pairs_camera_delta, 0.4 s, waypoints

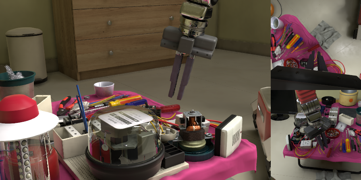R 108 9 863, -17 90 39, 93 28 -24, 12. Camera 307, -3 -96 -27

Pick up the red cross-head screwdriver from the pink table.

position x=+1 y=-1 z=+5 rotation rx=-0.1 ry=-25.1 rz=-9.3 grip=+23
